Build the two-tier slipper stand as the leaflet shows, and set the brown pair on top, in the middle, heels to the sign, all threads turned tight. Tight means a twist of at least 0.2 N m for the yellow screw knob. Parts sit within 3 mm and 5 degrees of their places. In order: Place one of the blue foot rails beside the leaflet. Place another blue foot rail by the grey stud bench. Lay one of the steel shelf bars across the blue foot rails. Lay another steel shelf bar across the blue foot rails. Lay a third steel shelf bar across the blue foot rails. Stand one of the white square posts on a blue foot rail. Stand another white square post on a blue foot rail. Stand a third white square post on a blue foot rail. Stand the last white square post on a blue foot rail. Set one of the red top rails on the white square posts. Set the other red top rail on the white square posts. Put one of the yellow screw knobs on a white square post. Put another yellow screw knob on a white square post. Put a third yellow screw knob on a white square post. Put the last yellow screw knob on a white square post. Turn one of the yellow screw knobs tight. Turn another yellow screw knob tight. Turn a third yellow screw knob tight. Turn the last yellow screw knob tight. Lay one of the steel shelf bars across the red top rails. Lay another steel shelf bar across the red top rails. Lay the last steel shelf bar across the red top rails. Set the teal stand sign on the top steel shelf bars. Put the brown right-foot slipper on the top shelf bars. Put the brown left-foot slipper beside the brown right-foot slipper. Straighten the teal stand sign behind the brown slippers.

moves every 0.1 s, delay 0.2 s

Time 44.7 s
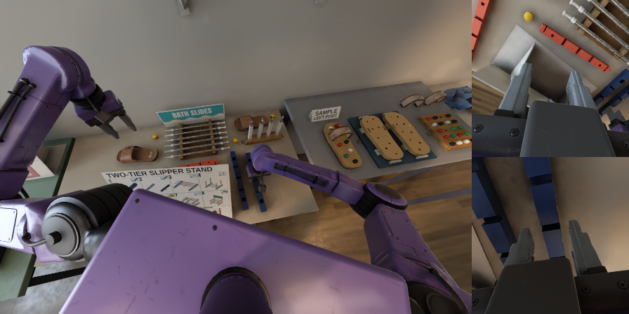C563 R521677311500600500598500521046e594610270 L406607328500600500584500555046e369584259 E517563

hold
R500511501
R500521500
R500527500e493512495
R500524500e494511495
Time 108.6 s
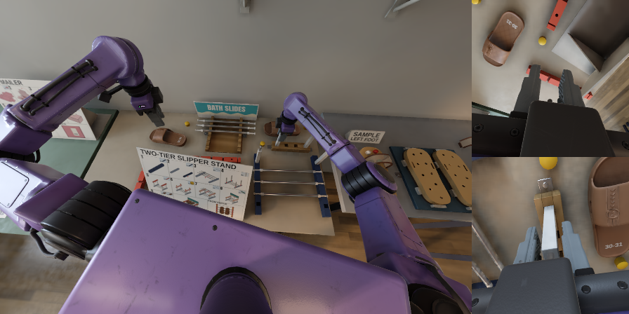C563 R553662359500600500508500600016e584600281 L431609341500600500522500402026e373573284 E517563

hold
R500494499
R500483499
R504471494e513493498
R511463484e526492491
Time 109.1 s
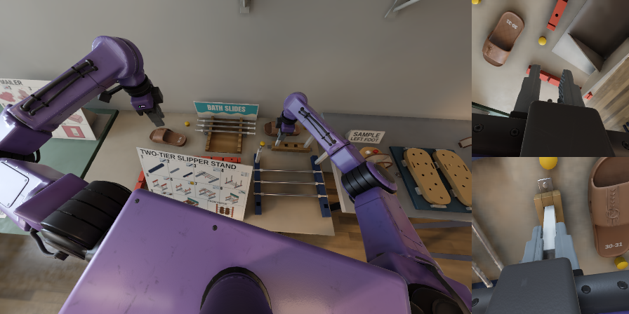C563 R553660359500600500508500600015e585599281 L431609341500600500522500402026e373573283 E517563

R520465469e540495480
R529474454e550497469
R534485445499499500500e553500459
R537493440e552500453
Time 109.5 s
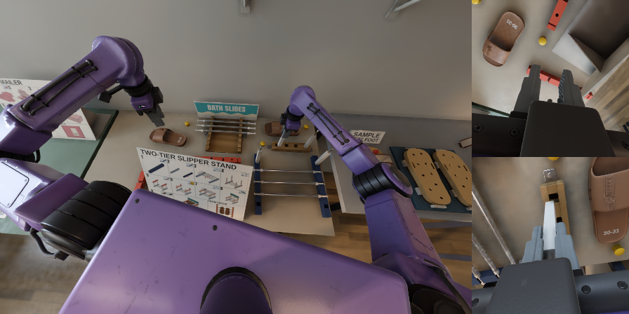C563 R557650353500600501508499600015e597597275 L431610341500600500522500402026e373573283 E517563

R537497440e548498449
R537499439498499500500e543496446
R537500439e539493443
R537502439499498500500e535489440
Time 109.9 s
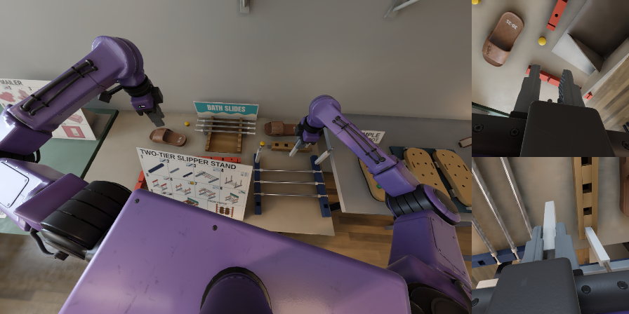C563 R569647333500600501507499600015e614597258 L431609341500600500522500402026e372573284 E517563

R537503439e531485437
R537504439e526480435
R537504440499499500500e521475434
R537505440e516469434
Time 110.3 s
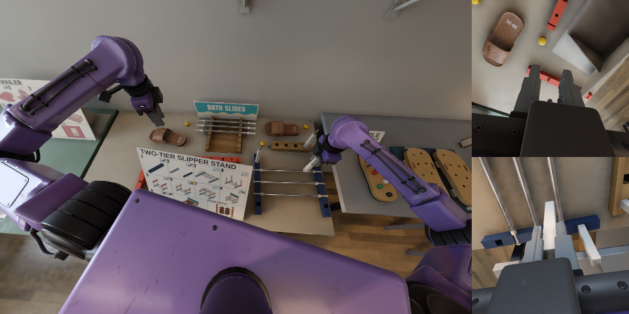C563 R581647313500600501505499600015e625592237 L431609341500600500522500402026e372573284 E517563

R535505444499499500500
R531505451
R522503464499499500500
R512502480
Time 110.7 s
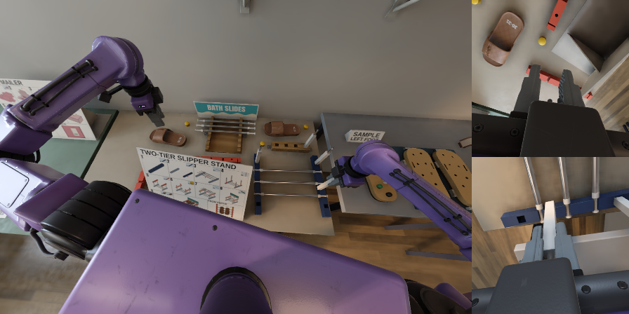C563 R594649293500600501504499600015e629581215 L431609341500600500522500402026e372573284 E517563

hold
hold
hold
hold
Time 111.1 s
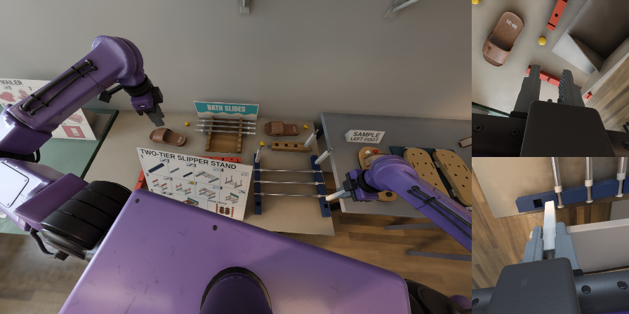C563 R598650286500600500503500600015e630577210 L431609341500600500522500402026e373573284 E517563

R500504489
R499508480
R499514480
R499517486
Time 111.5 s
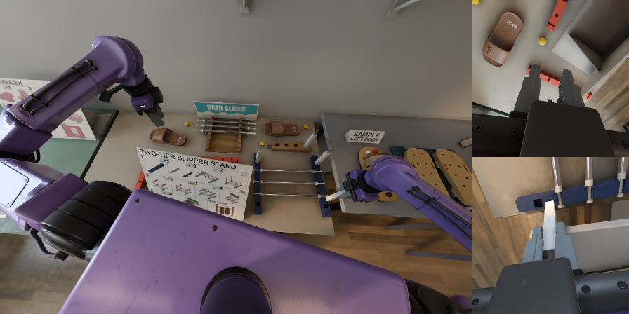C563 R598651284500600500503500600015e629575208 L431609341500600500522500402026e372573284 E517563

R500517494
R500514498
R500508500
hold
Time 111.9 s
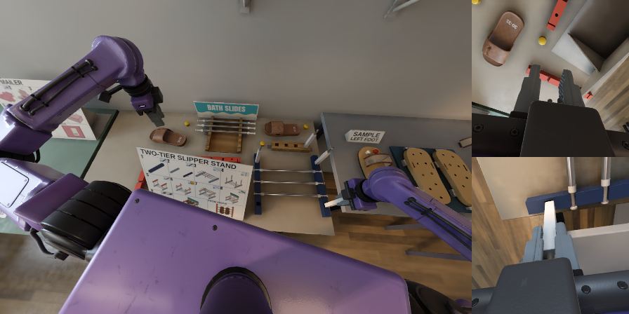C563 R598656280500600500503500600015e629575207 L431609341500600500522500402026e373573284 E517563

hold
hold
R500500500
hold
